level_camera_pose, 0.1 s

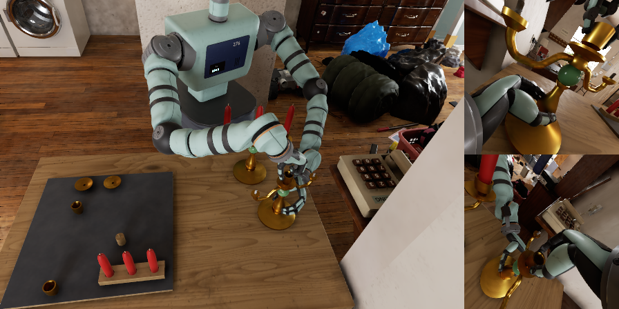R 200 603 531, 0 100 1, 99 0 17, 14, tips 9 20 105, 15 56 105, 5 38 58. L 204 739 532, -85 26 -47, -48 -1 88, 32, tips 12 -15 105, 18 -59 105, 4 -60 105. Base. Camera 790, 5 71 71, 100 -7 0
R550651383500600501599500517014t500500500i500500500m500500500 L551685383415526453452499588032t500500500i500500500m500500500 B500500500

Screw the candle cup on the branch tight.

R550651383500600501599500517000t504499500i497501500m500500499 L551685383416526453452499587017t502479495i499512497m500508497
